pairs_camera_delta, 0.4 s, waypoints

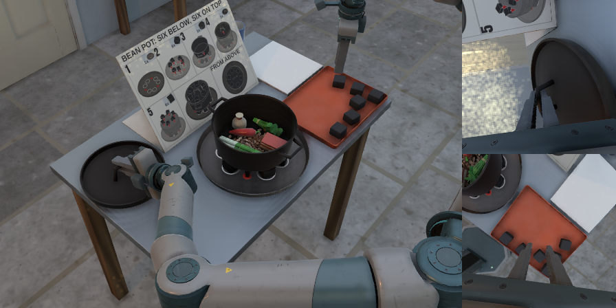R 314 -259 1424, -1 67 74, 19 -72 66, 33. L -302 26 1327, -70 -16 70, 31 81 50, 12. Base. Camera 1040, 0 -67 -74

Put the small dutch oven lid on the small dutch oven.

R: position x=+0 y=+0 z=+0 | L: position x=-1 y=-6 z=-9 rotation rx=+0.0 ry=+0.0 rz=-0.1 grip=-12 | base forward=+0 left=+0 turn_left=+0.0
